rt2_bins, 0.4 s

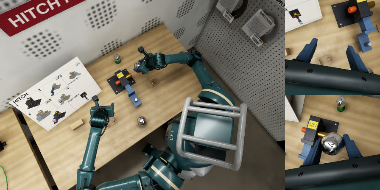R 510 -157 218, 57 11 -81, 21 -98 1, 50. L 490 141 209, 40 -40 -82, -71 -70 0, 68. Base. Camera 174 214 1179, 20 -25 -95, -76 -65 1

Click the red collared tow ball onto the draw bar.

0 83 185 123 127 127 139 165 128 128 128 128 128 128 97 128 128 128
